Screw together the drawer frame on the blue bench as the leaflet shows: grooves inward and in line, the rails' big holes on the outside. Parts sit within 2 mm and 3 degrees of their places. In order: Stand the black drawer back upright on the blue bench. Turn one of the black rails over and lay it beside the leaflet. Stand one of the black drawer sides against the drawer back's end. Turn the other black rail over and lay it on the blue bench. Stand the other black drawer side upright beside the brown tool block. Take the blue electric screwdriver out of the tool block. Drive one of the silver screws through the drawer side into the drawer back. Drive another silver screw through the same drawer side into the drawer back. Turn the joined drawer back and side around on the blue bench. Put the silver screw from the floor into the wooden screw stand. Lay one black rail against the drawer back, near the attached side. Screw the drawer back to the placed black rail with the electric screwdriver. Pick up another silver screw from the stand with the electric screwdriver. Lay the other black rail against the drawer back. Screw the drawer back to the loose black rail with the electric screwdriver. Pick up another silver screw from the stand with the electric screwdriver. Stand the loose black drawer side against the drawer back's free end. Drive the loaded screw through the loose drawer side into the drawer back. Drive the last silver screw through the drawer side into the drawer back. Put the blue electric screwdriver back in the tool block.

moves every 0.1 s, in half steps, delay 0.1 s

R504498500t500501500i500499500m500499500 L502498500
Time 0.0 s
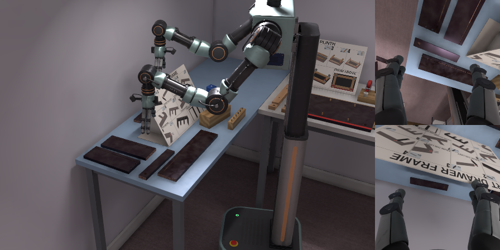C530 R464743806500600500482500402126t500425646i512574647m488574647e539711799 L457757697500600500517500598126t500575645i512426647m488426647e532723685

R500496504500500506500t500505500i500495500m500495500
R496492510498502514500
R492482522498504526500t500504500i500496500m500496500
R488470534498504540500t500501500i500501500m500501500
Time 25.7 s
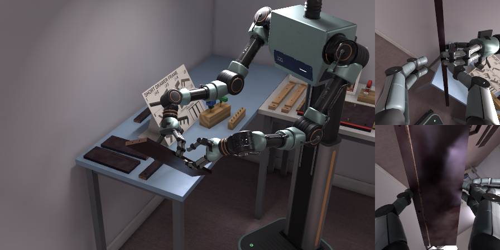C530 R480747619496561421582457463092t500443645i512552646m488552646e547714713 L501739605420549536512454588040t500529646i512472647m488472647e615725626

R484456464482508496500
R488466478488504498500
R496482492494502500500
R500490500
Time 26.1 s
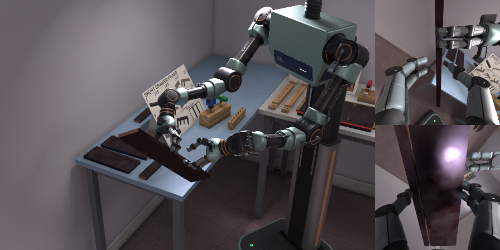C530 R476740611494552415580451464092t500443645i512552646m488552646e544709710 L501739605420549536512454588040t500529646i512472647m488472647e615725626

hold
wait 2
R504494502498500500500
R504494504 L504496504
R506494506 L506494504
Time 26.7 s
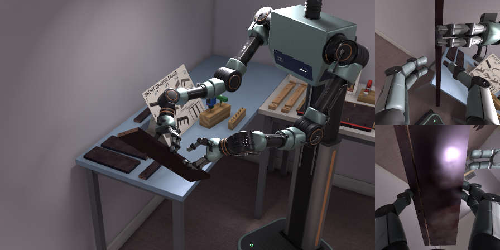C530 R476739611493551414580451465092t500443645i512552646m488552646e544709710 L501739605420549536512454588040t500529646i512472647m488472647e615725626

hold
hold
L502498502
R502496502 Lt500497500i500503500m500503500
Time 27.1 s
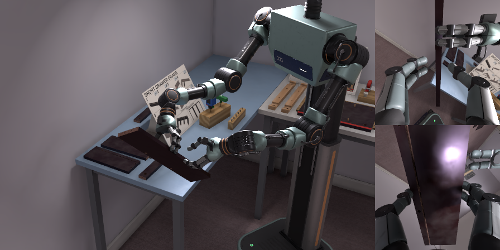C530 R476739611493550414580451465092t500443645i512552646m488552646e544710710 L501739606420549536512454588040t500529646i512472647m488472647e615725627

L496500504t500493499i500506499m500506499
L488506510t500497500i500503500m500503500
L476514516500498500500i500501500m500501500
L466518522502498498500
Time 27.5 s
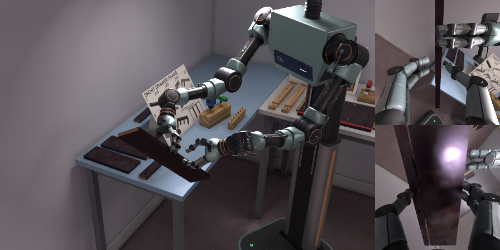C530 R476739611493550414580451465092t500443645i512552646m488552646e544709710 L499740606420549536511454588032t500525645i512476647m488476647e614725627

L460522524502498498500
L460522522502498498500
L468518518
L482510514502498500500
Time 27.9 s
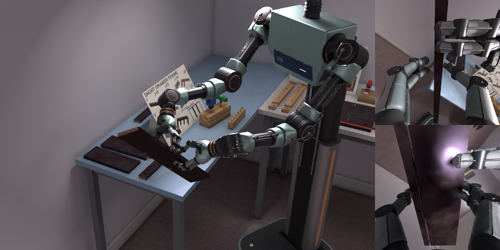C530 R476739611493550414580451465092t500443645i512552646m488552646e544710710 L491746611421549536510452587033t500526646i512475647m488475647e608722630

L494504508
hold
hold
Lt500496500i500504500m500504500
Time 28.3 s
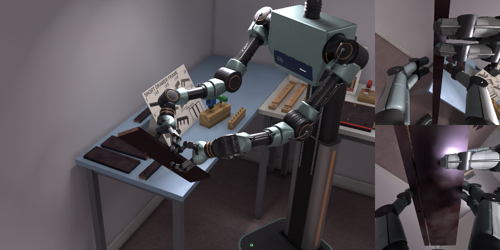C530 R476739611493550414580451465092t500443645i512552646m488552646e544710710 L489747612420549535509452587033t500526646i512475647m488475647e606720630

Lt500495500i500505500m500505500
Lt500495500i500505500m500505500
Lt500495500i500505500m500505500
Lt500495500i500505500m500505500
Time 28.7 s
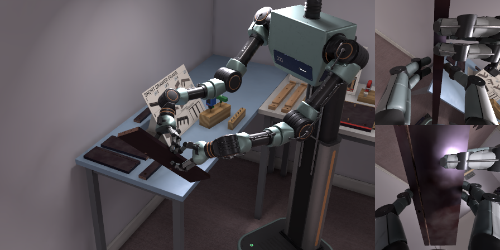C530 R476739611493550414580451465092t500443645i512552646m488552646e544710710 L489747612420549535509452587024t500521646i512480647m488480647e606720630

Lt500495500i500505500m500505500
Lt500495500i500505500m500505500
Lt500495500i500505500m500505500
Lt500497500i500505500m500505500
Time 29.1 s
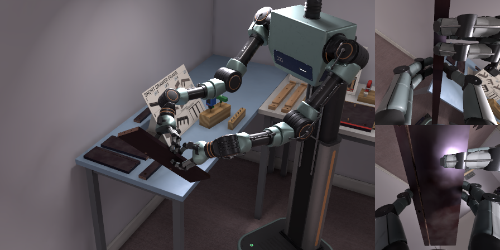C530 R476739611493550414580451465092t500443645i512552646m488552646e544710710 L489747612420549535509452587013t500515646i512485647m488485647e606720630

Lt500493497i500505498m500505498
Lt500478488i500516492m500516492
Lt500466477i500527485m500526485
Lt500463474i500530483m500530483
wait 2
Rt500528499i500478499m500478499
Rt500503500i500498500m500498500
Rt500499500i500501500m500501500
Rt500498500i500503500m500503500
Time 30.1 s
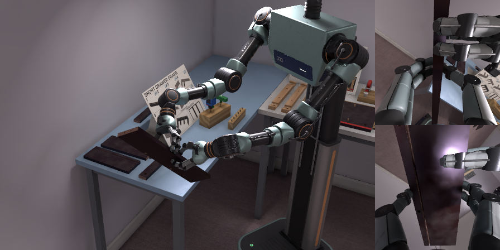C530 R476739611493550414580451465093t500442645i512553646m488553646e544710710 L489747612420549535509452587008t500513644i512487646m488487646e606720630

Rt500497500i500503500m500503500
Rt500494500i500507500m500507500
Rt500487499i500514500m500514500
Rt500490500i500511500m500511500
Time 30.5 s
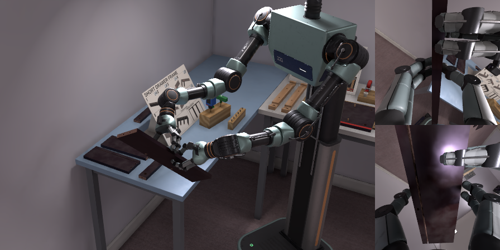C530 R476738611493550414580451465102t500438645i512557647m488557646e544709710 L489747612420549535509452587008t500512644i512487646m488487646e606720630

Rt500496500
Rt500502501
hold
R504498502
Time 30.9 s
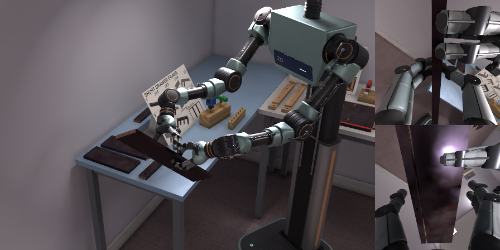C530 R476738611493550414580451465121t500429645i512568647m488567646e544709710 L489747612420549535509452587008t500512644i512487646m488487646e606720630

R504496506 Lt500465476i500531482
R504488516
R506480532
R508468552 L504496502
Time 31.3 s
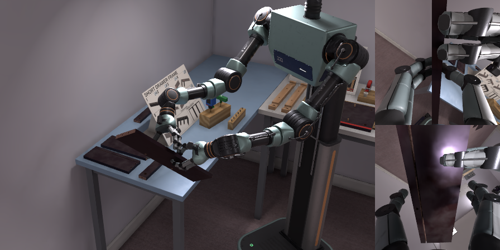C530 R476738612493550414580451465119t500431646i512568647m488567646e544710711 L489747612420549535509452587008t500512644i512487646m488487646e605720630

R510456560 L512502502500498498500
R514442562 L526516504504494490500
R516428552 L546534504510490482500
R520414534 L566548504514486474500
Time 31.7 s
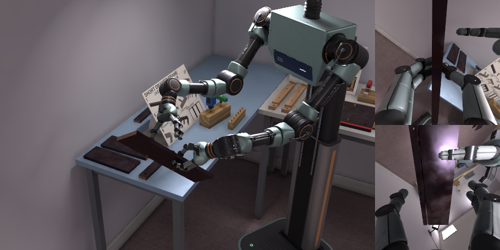C530 R477730623493551414580451465119t500431646i512568647m488567646e547717717 L491749612421551534506451587008t500512644i512487646m488487646e607721631

R524404522 L582560504516484470500
R526396516 L590562504518480466500
R526398514 L592558504516478466500
R524394514 L594558506516474464500
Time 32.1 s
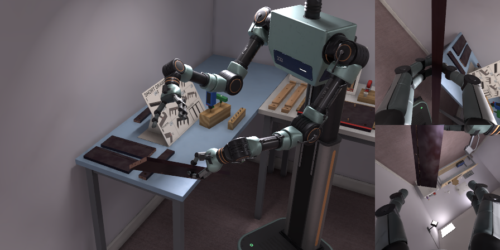C530 R481711629493551414580451465119t500431646i512568647m488567646e546717718 L506762612430564532484442580008t500512644i512487646m488487646e616728634

R524398514 L596554506514474464500
R524400514 L600550506512472464500
R522418512 L602544506510470466500
R516440510 L604540506510468466500
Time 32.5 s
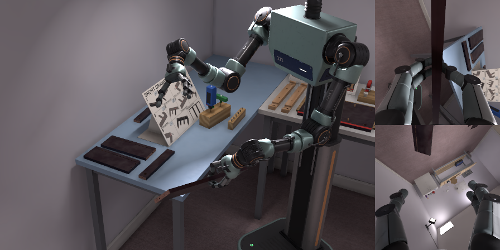C530 R486691632493550414580451465119t500431646i512568647m488567646e542711714 L526774613443577527455442568008t500512644i512487646m488487646e628733639

R510464506 L604536504510466466500
R506482504 L606532504508464466500
L608526506504462466500
L608520506502460466500
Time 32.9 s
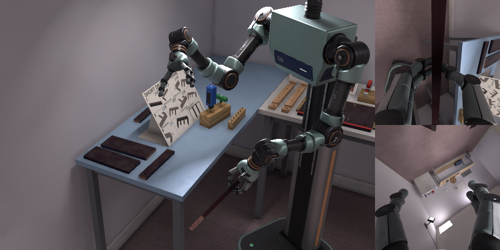C530 R488682633493551414580451465119t500431646i512568647m488567646e540708713 L547783614457588521427453550008t500512644i512487646m488487646e640737644

L610514508502460468500
L612510508500458468500
L612504508498456468500
L610498506496456470500
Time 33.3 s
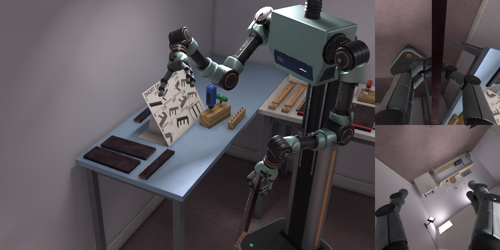C530 R488682633493550414580451465119t500431646i512568647m488567646e540708713 L571787615474596512407472524008t500512644i512487646m488487646e654738649

L610492508494456470500
L604488508492458472500
L588486508492462478500
L562488506494472484500t500466477
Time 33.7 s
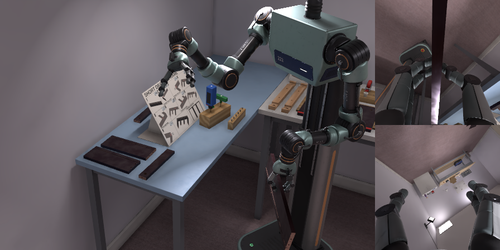C530 R488682633493551414580451465119t500431646i512568647m488567646e540708713 L593786616493600504400493494008t500512644i512487646m488487646e666736654

L540490504496482490500
hold
hold
L500496502
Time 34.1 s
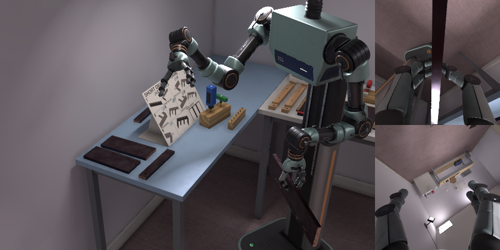C530 R488682633493550414580451465119t500431646i512568647m488567646e540708713 L603785617500600500402500479008t500512644i512487646m488487646e672735656

hold
hold
hold
L502494502
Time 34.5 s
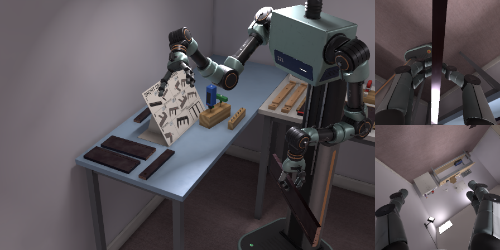C530 R488682633493551414580451465119t500431646i512568647m488567646e540708713 L603785617500600500402500480008t500512644i512487646m488487646e671735656

hold
hold
hold
B501499498
B503494490
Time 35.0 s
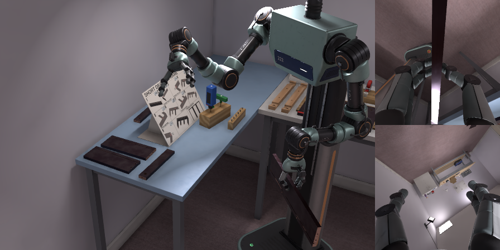C530 R488682633493551414580451465119t500431646i512568647m488567646e540708713 L603785617500600500402500480008t500512644i512487646m488487646e671735656

B506485478
Li500532481m500530483 B509476464
B512468452
B515461442
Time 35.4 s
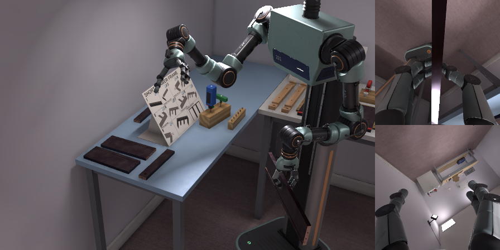C530 R481682643488551415578451460119t500431646i512568647m488567646e536708722 L594785621500600501401500485008t500512644i512487646m488487646e664735657

B517455433
B518451426
B518448422
B518447420
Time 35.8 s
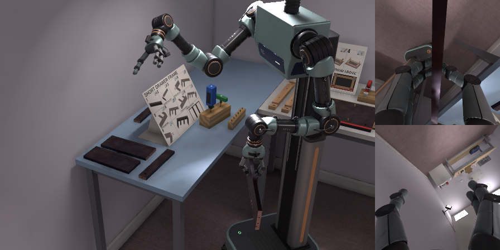C530 R454682687473551418569451446119t500431646i512568647m488567646e525708752 L562785643500600500400500504008t500512644i512487646m488487646e639735665

B519446419
B518449424
B518451426
B516456433
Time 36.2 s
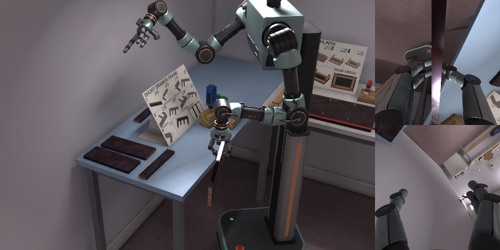C530 R437682744455551427555451432119t500431646i512568647m488567646e520708791 L532785677500600500404500527008t500512644i512487646m488487646e611735681

B514462442
B512468452
B509476463
L504496496 B506485477
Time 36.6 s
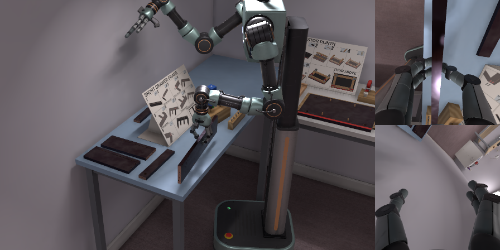C530 R432682790443550435542451424119t500431646i512568647m488567646e522708821 L514785708500600500410500543008t500512644i512487646m488487646e593735697

B503494489
hold
hold
hold
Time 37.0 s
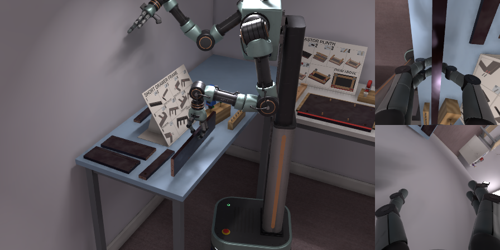C530 R432682801440550438539451422119t500431646i512568647m488567646e524708828 L511785716500600500412500547008t500512644i512487646m488487646e589735701

hold
hold
R514490518 L510492504
R526476528 L516490498
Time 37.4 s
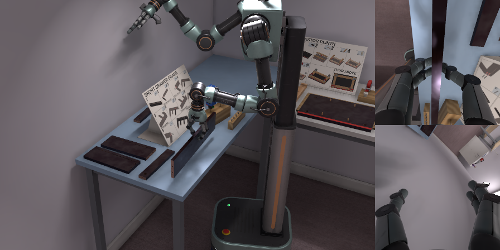C530 R432682800440551438539451422119t500431646i512568647m488567646e524708828 L511785714500600500412500547008t500512644i512487646m488487646e589735701

R544458544 L514490494498502500500t500466478i500532480
R558444558 L508492496
R566438570
R562440570
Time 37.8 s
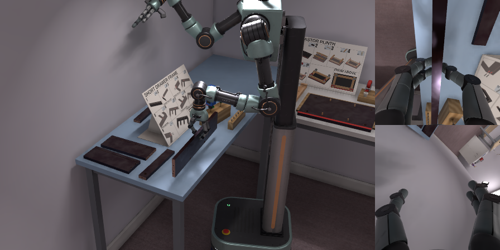C530 R440675808440550438539451422119t500431646i512568647m488567646e524707838 L512784714501600500412501547008t500512644i512487646m488487646e590734701

R548454556
R534468536
R518482514
R508492502
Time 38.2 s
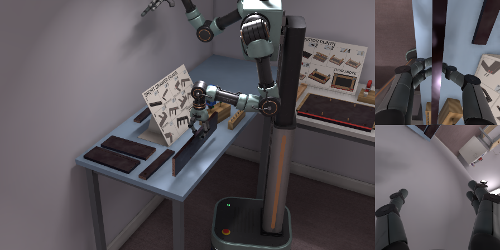C530 R450665820440550438539451422119t500431646i512568647m488567646e526704853 L513784714501600500412501547008t500512644i512487646m488487646e590734701

hold
hold
L502496500500500502500
hold
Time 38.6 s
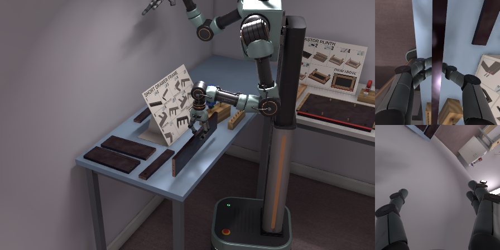C530 R450665820440551438539451422119t500431646i512568647m488567646e526703855 L512784714501600500412501547008t500512644i512487646m488487646e590734701

hold
hold
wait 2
R502498500 L502496498
hold
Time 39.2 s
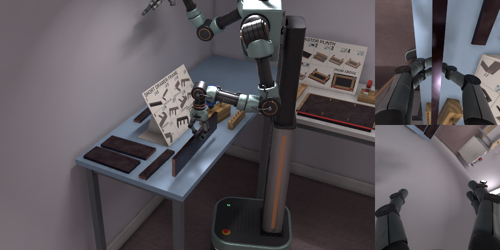C530 R450665820440551438539451422119t500431646i512568647m488567646e526703855 L512784714500600500412500547008t500512644i512487646m488487646e591734700

hold
hold
L502508498498500500500
L502520498
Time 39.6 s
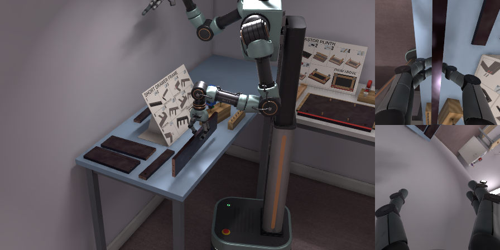C530 R450665820440551438539451422119t500431646i512568647m488567646e526703855 L512784714500600500412500547008t500512644i512487646m488487646e591734700

L500534500496500500500
L500544500494500500500
L500540500
L500530498496502500500
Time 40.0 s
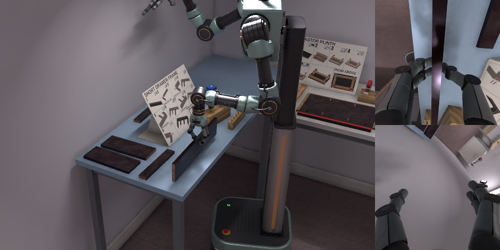C530 R450665820440551438539451422119t500431646i512568647m488567646e526703855 L512793714501600497412502547008t500512644i512487646m488487646e591735703

L500516498
L502508500
hold
hold
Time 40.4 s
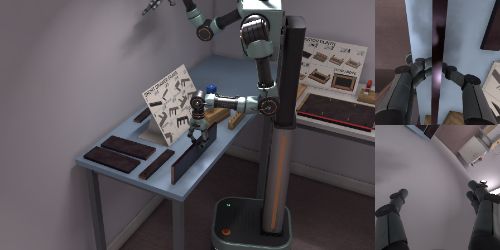C530 R450665820440551438539451422119t500431646i512568647m488567646e526703855 L512797713501600496412503548008t500512644i512487646m488487646e590735704

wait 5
Lt500482492i500518492m500516493
Lt500499500i500501500m500501500
Lt500501500i500499500m500499500
Lt500502500i500497500m500497500
L502498500t500503499i500497499m500497499
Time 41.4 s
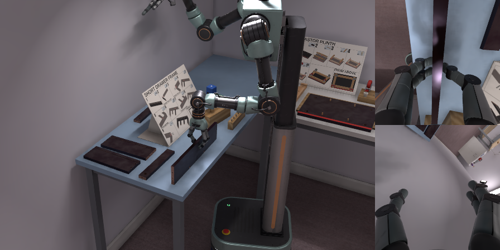C530 R450665820440551438539451422119t500431646i512568647m488567646e526703855 L512796713501600496412503548012t500515645i512486647m488486647e590735704

Lt500508500i500492500m500492500
Lt500511500i500490500m500490500
hold
hold
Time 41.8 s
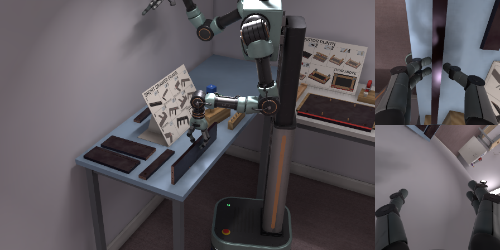C530 R450665820440551438539451422119t500431646i512568647m488567646e526703855 L512796714501600496412503548026t500522645i512479647m488479646e590735704

hold
L502494500
L502484500
L502466500
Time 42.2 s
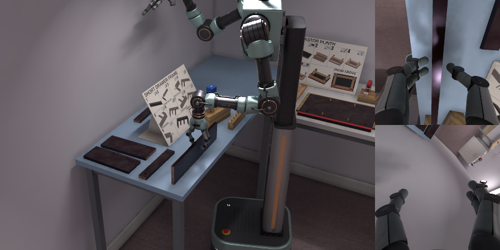C530 R450665820440551438539451422119t500431646i512568647m488567646e526703855 L512796714501600496412503548035t500527645i512474647m488474646e590735704

L500448500
L490440498t500509500i500491500m500491500
L474440494t500512500i500488500m500488500
L450452492502502500500m500489500
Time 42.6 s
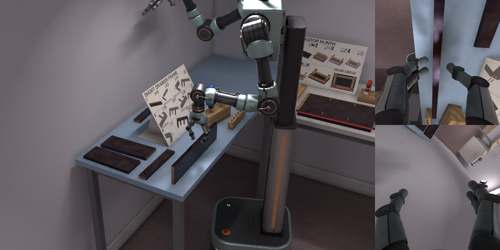C530 R450665820440550438539451422119t500431646i512568647m488567646e526703855 L511787714501600496412503548038t500528645i512473647m488473646e589735704

L426468488502504500500
L410484484502504500500
L408500482502502500500
L410516478504500500500
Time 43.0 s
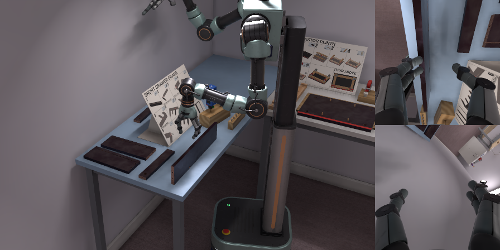C530 R450665820440551438539451422119t500431646i512568647m488567646e526703855 L497780711501600497413502550059t500538645i512463647m488463646e573737699

L414534474
L422544474502498502500
L428548476502498504500
L438542478502498504500
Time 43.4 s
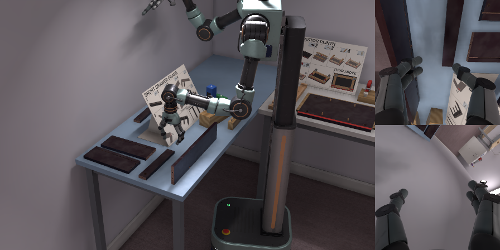C530 R450665820440551438539451422119t500431646i512568647m488567646e526703855 L478786706501600499413502550059t500539645i512463647m488462646e557735695

L458528484502498502500
L476514492
hold
L502500500
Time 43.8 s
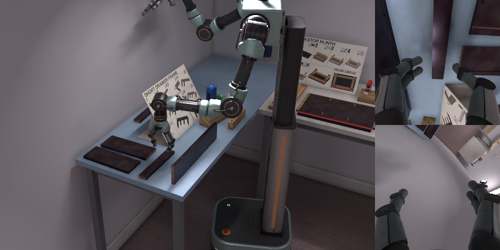C530 R450665820440551438539451422119t500431646i512568647m488567646e526703855 L468793703500600500412500548059t500539645i512463647m488462646e548733695

hold
hold
hold
hold
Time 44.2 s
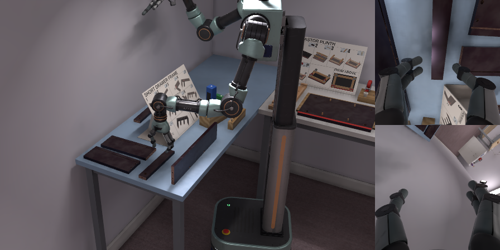C530 R450665820440551438539451422119t500431646i512568647m488567646e526703855 L468793703500600500413500548059t500539645i512463647m488462646e548733695

hold
hold
L502500500
hold
hold
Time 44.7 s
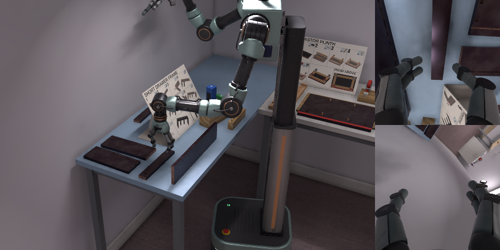C530 R450665820440551438539451422119t500431646i512568647m488567646e526703855 L468793703500600500412500548059t500539645i512463647m488462646e548733695

hold
L502510500
L502524502
L502542502
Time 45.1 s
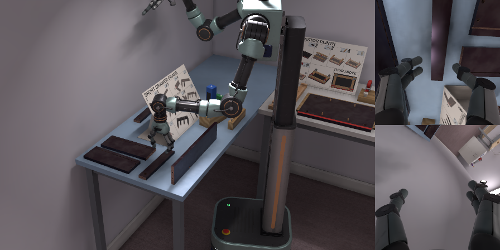C530 R450665820440551438539451422119t500431646i512568647m488567646e526703855 L468795703500600500412500548059t500539645i512463647m488462646e548733695

L502554502
L502558502
L502550502
L502536500
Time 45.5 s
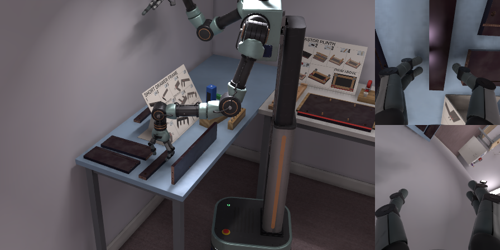C530 R450665820440551438539451422119t500431646i512568647m488567646e526703855 L468806704500600500413500548059t500539645i512463647m488462646e547733697

L502522500
L502508500
L502502500
hold
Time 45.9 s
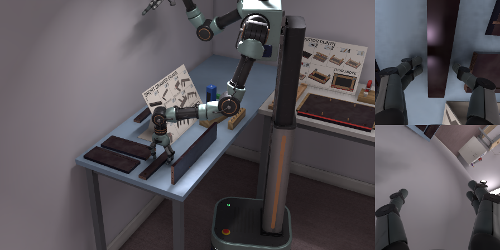C530 R450665820440551438539451422119t500431646i512568647m488567646e526703855 L468811704500600500413500548059t500539645i512463647m488462646e546733699

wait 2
Lt500496500i500504500m500504500
Lt500495500i500505500m500505500
Li500505500
Lt500495500i500505500m500505500
Lt500496500i500505500m500505500
